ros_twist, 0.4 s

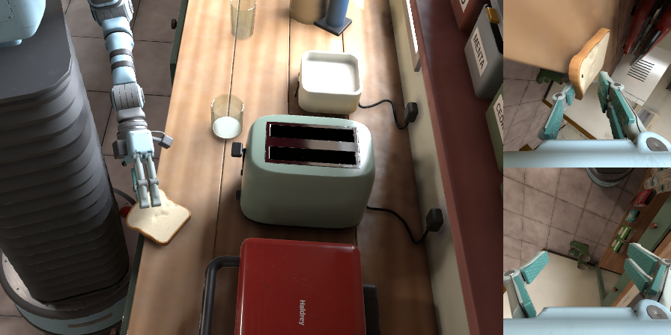R 552 -212 222, 0 0 -100, 0 100 0, 120. L 325 237 28, 89 -6 -46, 45 33 83, 38. Camera 1008 210 1059, -55 21 -81, 30 95 4

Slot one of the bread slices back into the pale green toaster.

right_twist: {linear: {x: 0.000, y: 0.000, z: 0.000}, angular: {x: 0.00, y: 0.00, z: 0.00}}
right_gripper: {position: 0.120}
left_twist: {linear: {x: 0.002, y: -0.001, z: 0.011}, angular: {x: 0.00, y: 0.00, z: 0.00}}
left_gripper: {position: 0.008}
